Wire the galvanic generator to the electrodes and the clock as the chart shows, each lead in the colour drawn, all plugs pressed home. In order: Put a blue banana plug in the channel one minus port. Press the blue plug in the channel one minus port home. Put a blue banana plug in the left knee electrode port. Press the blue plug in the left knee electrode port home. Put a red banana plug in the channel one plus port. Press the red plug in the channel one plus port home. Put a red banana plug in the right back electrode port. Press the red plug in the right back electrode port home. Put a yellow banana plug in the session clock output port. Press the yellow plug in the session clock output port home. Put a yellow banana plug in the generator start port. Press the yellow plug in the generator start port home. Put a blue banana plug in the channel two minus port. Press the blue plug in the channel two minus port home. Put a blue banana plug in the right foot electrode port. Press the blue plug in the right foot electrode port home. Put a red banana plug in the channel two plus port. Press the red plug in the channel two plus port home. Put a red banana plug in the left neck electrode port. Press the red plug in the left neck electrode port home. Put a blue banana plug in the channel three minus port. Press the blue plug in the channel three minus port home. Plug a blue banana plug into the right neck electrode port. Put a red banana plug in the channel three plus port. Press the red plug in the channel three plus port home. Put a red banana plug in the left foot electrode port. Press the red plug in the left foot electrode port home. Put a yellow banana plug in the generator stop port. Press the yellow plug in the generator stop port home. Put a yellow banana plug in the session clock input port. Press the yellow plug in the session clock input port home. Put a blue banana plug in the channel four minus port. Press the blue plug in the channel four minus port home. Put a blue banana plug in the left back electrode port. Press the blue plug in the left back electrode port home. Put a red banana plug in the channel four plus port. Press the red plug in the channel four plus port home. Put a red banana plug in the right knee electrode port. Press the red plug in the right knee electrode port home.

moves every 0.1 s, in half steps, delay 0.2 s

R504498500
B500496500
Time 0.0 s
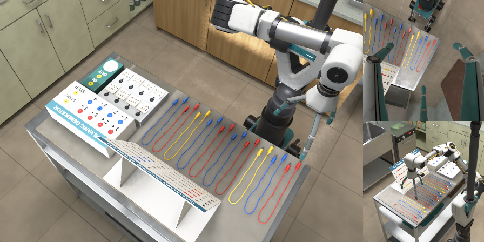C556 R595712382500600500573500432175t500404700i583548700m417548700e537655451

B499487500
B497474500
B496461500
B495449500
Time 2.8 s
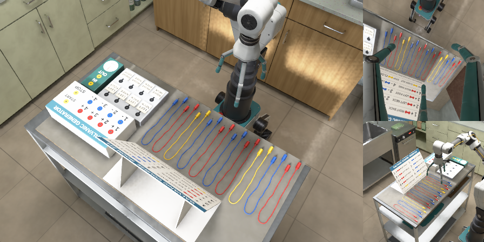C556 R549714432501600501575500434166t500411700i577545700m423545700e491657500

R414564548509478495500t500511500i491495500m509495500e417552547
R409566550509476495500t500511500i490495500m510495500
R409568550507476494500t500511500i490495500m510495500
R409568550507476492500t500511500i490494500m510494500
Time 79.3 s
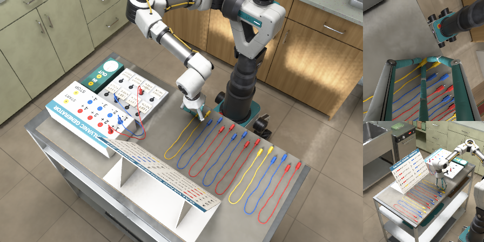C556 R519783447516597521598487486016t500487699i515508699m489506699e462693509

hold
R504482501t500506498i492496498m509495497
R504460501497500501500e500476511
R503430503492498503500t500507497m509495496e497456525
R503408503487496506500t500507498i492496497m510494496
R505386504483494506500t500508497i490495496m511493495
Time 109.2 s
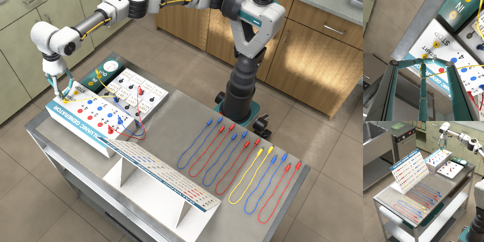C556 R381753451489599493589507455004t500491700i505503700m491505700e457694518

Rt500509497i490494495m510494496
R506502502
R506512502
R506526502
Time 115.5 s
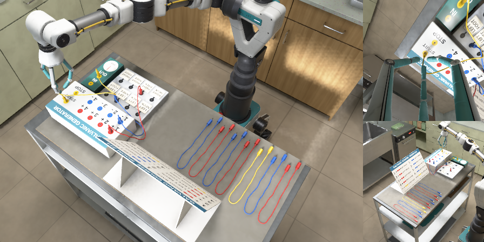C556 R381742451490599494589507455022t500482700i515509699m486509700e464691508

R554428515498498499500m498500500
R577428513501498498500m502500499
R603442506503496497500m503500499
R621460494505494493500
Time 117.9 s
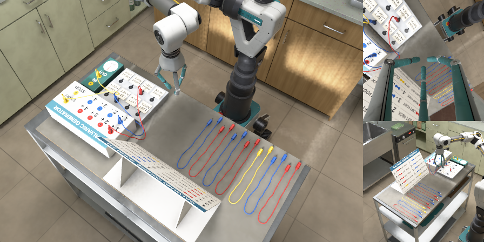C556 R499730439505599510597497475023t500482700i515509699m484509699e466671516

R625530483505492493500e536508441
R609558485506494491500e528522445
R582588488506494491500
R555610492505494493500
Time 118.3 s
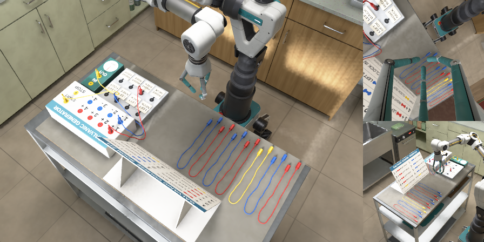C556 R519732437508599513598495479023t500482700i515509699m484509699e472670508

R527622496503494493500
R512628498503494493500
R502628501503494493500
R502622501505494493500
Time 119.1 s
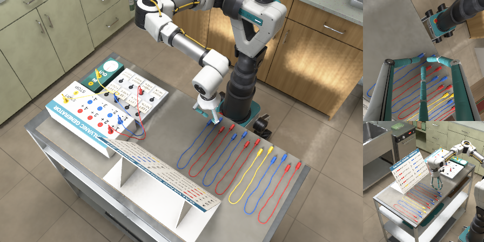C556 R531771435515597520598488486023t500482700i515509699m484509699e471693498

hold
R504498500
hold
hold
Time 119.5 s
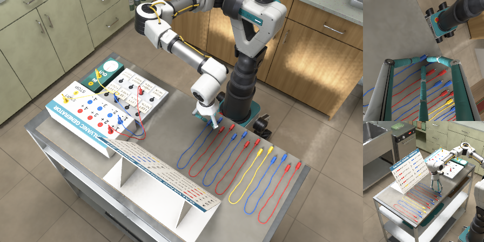C556 R531778435516597520598487487023t500482700i515509699m484509699e470697497

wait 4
R502498501
R500498500
R499498497
hold
hold
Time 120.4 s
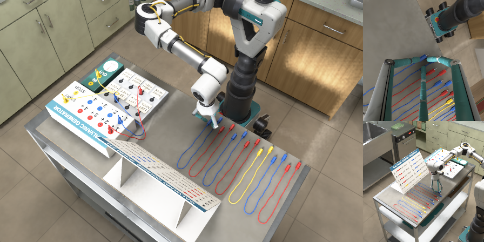C556 R531778435516597520598487487023t500482700i515509699m484509699e470697497

hold
R500510506500498500500
R498522510
R498526510
R501520507
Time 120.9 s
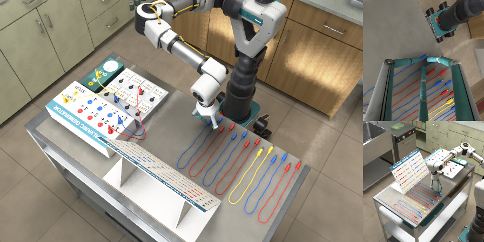C556 R530779435516597520598487487023t500482700i515509699m484509699e470698498

R506512507
R510508508
R508506507
Ri501501501
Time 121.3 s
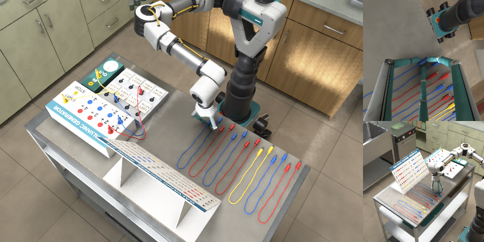C556 R530782437516597520598487488022t500482700i514508699m484509699e469700498

hold
hold
Rt500505500i502501501m504498500
hold
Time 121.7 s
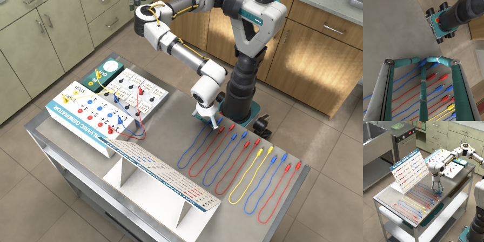C556 R531783437516597520598487488022t500482700i515508699m484509699e469700498

Rt500505500m504498500
Rt500505500m504498500
Rt500501500m504497500
Rt500502499i500500501m502499499
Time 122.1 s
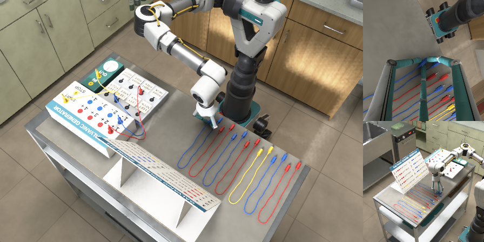C556 R531783437516597520598487488017t500487700i515509699m488507700e469700498

Rt500503498i497499499m503498498
Ri498499500
hold
hold
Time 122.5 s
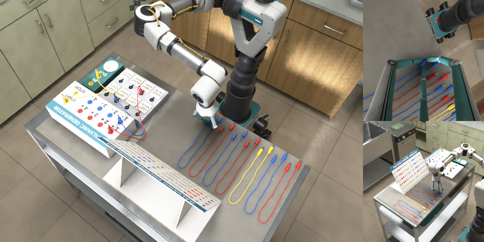C556 R531783437516597520598487488015t500488699i515509698m489507699e469700498

R504482501499500502500t500508497i491494497m510494496
R504462501497498501500t500510497i489493497m512493495
R504432501492498503500t500510497i488493496m513492495
R503412503485496505500t500511497i488493496m513491495
R504390506480494507500t500511496i486491494m514490494
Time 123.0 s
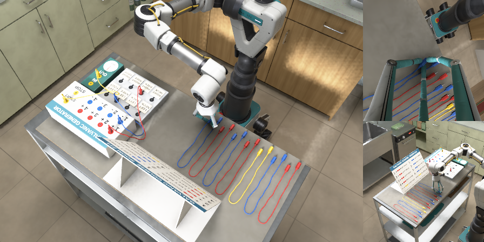C556 R531781437515597520598487488013t500489699i514508698m490506699e469699499

R504376506477492508500t500512496i485491494m515490494
R496366505475490509500t500513495i484490493m517489493
R481368505475490509500t500514495i482489493m518488492e489432549
R453382505475492509500t500515494i481488491m519487491e482440562
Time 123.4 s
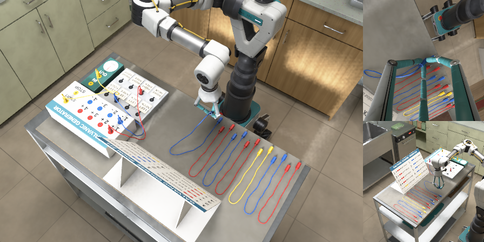C556 R531763437511599510599489492012t500490699i513508699m491506699e467689503

R425402505477492510500
R398430502476492512500
R383458503474490511500
R373480501474492511500
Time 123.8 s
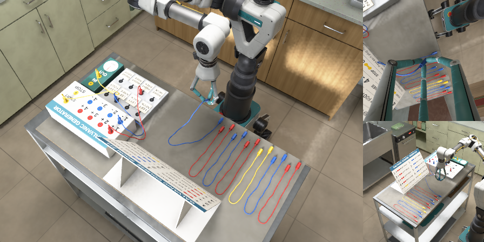C556 R523743437505600495600495499011t500491698i513508698m491506698e464679514

R368490501476492512500e452528593
R370492502475492514500
R373492501474492516500
R373492501474492516500
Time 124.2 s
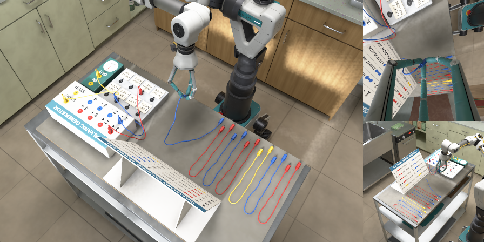C556 R501737436500598480600501505011t500491698i513508698m491506698e456682529

R371494500475492514500
R368494501475492514500
R368494501474492516500t500514495i480487491e481540581
R370494502476492516500e485538580
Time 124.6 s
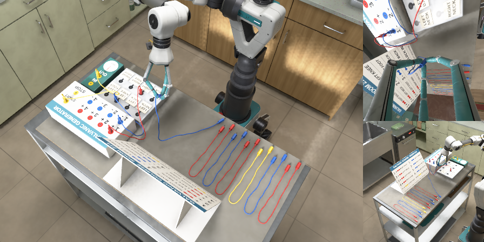C556 R477736436493593465599510509011t500491698i513508698m491506698e450688544

R371496500476492516500e489536575
R371504500476494516500
R374516502474494516500
R390544501476494516500
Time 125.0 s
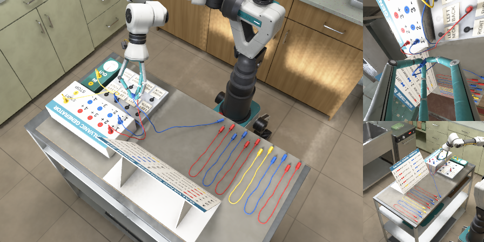C556 R453735435488587451597520512011t500491698i513508699m491506698e447694558

R411570501480494513500
R444586499487496510500t500515495i478487490m520486491
R472582500t500514495i480487490m518487491
R494556500
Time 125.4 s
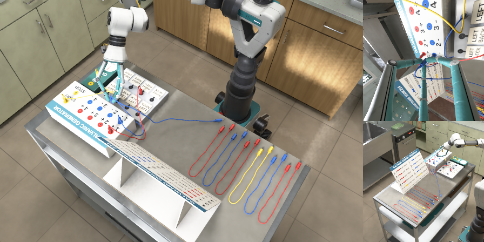C556 R432741434483578440595530512011t500491698i513508699m491506698e446703568

Rm518487492
R504504500497502501500
hold
hold
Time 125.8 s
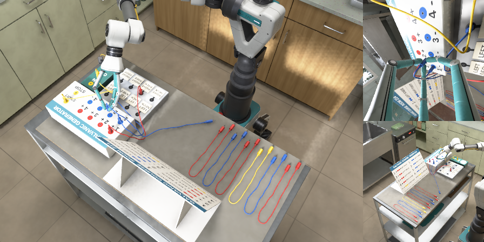C556 R428752434482576437594533512011t500490698i513508698m491506698e446709571

R502496501500500500500
hold
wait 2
R504498500
hold
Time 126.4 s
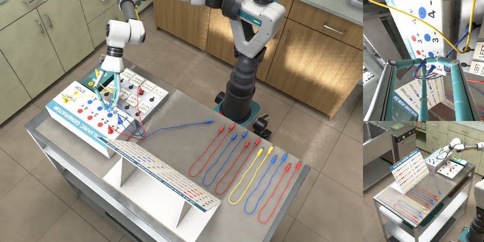C556 R428752434481575437594533511011t500490698i513508698m491506698e446710571

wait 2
R503506499
R501514496
R501518496
R503514499
R504508500
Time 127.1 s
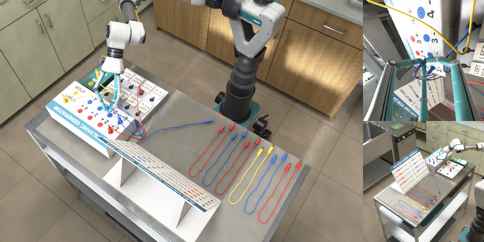C556 R428754434481575437594533512011t500490698i513508698m491506698e446710571

R504506501t500516494i481489492m519488491
R502512501
R502516501
hold
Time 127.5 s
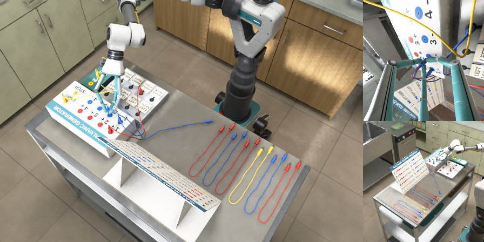C556 R428756434481575437594533512011t500491698i513508698m491506698e446711571

R504506500t500517493i479488491m522486490
Rt500520492i476486489m525485488
Rt500522491i474485488m527483486
hold
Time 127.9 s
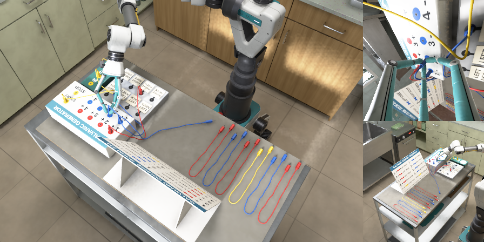C556 R428758434481575437594533511009t500492698i512507698m492506698e446712571

R503504499
R503510499e500498500
R503516499
R501520498
hold
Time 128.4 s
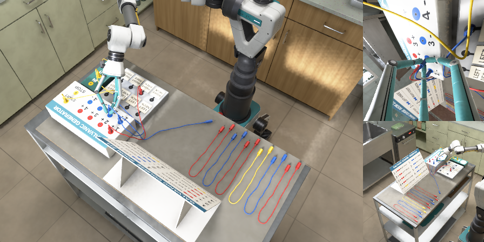C556 R428758434481575437594533511008t500492698i512507697m492506698e446712571

R501508498t500515494i481489492m520488491
R503496499t500502499i494496499m505497498
R503494499t500493501i503502502m495503501
R503492499503500499500t500492502i504503503m494504502
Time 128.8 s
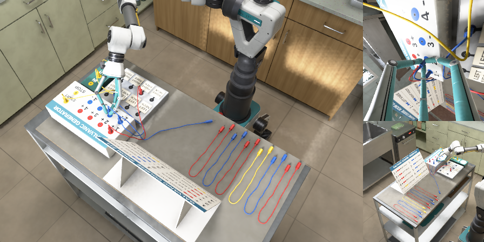C556 R428759434481575436594533511008t500491698i511506697m491505698e446712571

R502488494515500495500t500492501i505503502m494505501
R501482492532500491500t500497501i504502502m497503501
R503474488541500488500m499501500
R503470488546500488500t500501500i500499500m500499500
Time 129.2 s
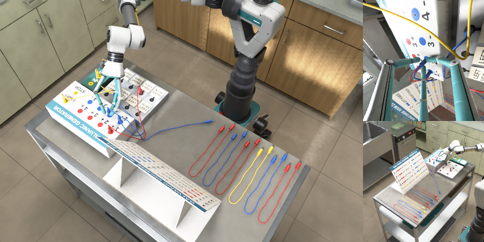C556 R428759434482577439594532512021t500482700i514509700m485508700e445711569

R503468488546500486500
R503468488548500487500
R503476488546500486500
R502484490543500489500i499500500
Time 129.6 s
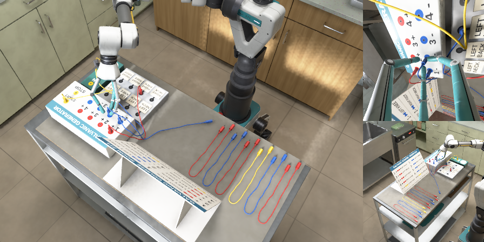C556 R428755433490593464596518520023t500482700i516509700m485509700e447700547

R502492494531500493500
hold
R504496501
hold
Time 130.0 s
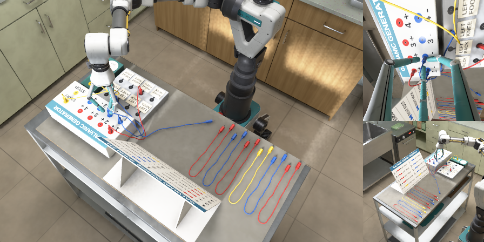C556 R428753433496599486597507523022t500482700i515509700m485509699e451696532

hold
hold
hold
hold
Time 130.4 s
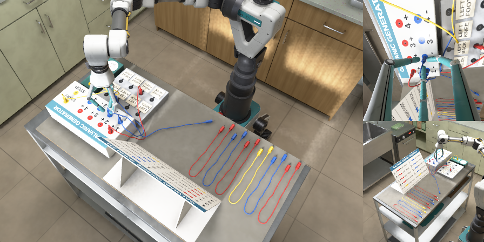C556 R428753433496599487597507523022t500482700i515509700m485509699e451695532

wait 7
Rt500504500i496498500m503498500
R503498499t500503499i495497499m504498499
Rt500507498i490495497m509495497
Rt500504500i497498500m503498500
Ri497498501m502499501
Rt500502501i498499501m501499502
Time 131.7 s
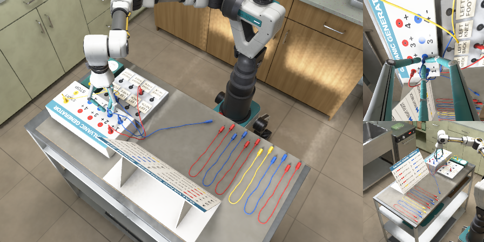C556 R428753433496599487597507523011t500487699i509505699m490506698e451695532

Rt500504500i501500500m503498500
Rt500505500m504497500
Rt500501499i498499499m502499499
Rt500505498i492495498m507495497
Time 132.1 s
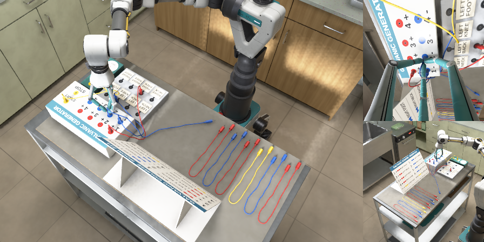C556 R428753433496599487597507523005t500491700i508505699m493505700e451695532

hold
hold
R503510499t500506498i493496498m507495497e500500500
R503522499m508495497
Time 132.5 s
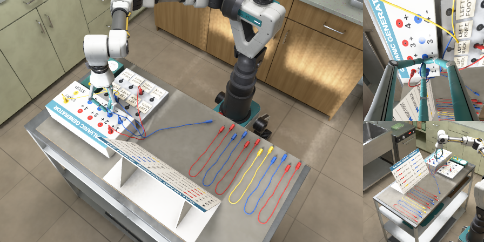C556 R428753433496599487597507523003t500491699i506503699m493504699e451695532

R502532501i492495497
R501540498t500507497m509495496
R499540497
hold
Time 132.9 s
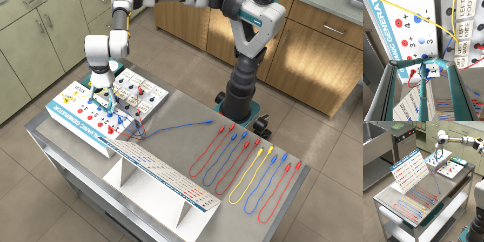C556 R428754433496599486597508523002t500491699i505503697m493503699e451695532

Rt500507498
hold
hold
R501518498t500506499i494496500m508496498
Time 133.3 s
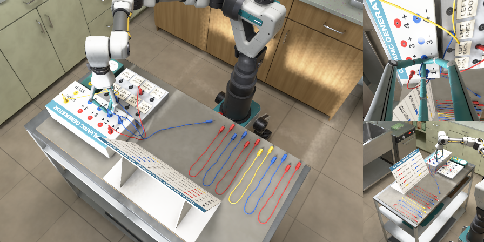C556 R428755433496599486597507523003t500491699i505503697m493504698e451696532

R501508498t500500499i500500501m502499500
R501502498t500494500i508504502m495503500
R503498499t500492501i510505502m492505501
R503496499t500492501i511506503m491505501
R504490500500500500500t500497500i510506503m493504501
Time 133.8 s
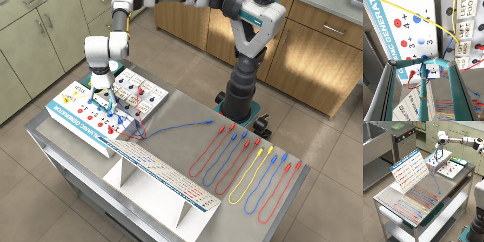C556 R428755433496599487597507523008t500487699i506504697m491505698e451696532

R504468500t500499500i502501501m495502501
R506446500
R509420499500504500500
R514400501501508498500e517452485
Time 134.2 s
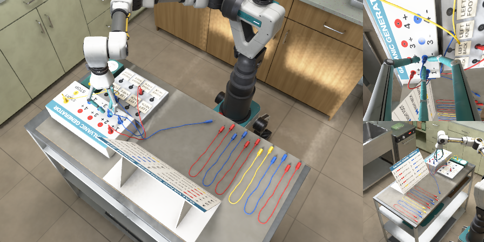C556 R428753433496599487597506523025t500482699i517510700m484510700e451694531

R534392501502516494500
R559396502504522491500m502499500
R591424504504526489500
R610452505504530489500
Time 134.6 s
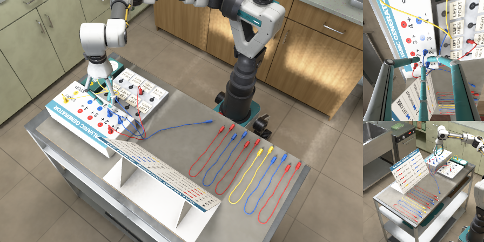C556 R430739433497599487598505519025t500482700i516509700m482510700e454688530

R624478506504530489500m501499500e505478509
R629492506504530489500
R631502505506530490500
R631504505506530490500
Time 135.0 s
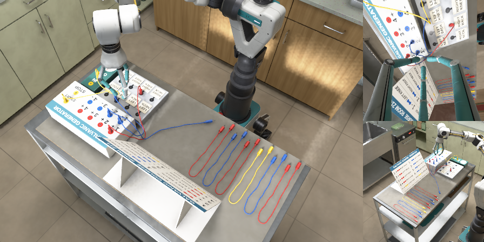C556 R447728434501599489600499502023t500482700i516509700m484509700e455682530

R633504506506530490500
R633504506507530488500e511484487
R633506506507530488500e513484484
R631506505507530488500e516480483
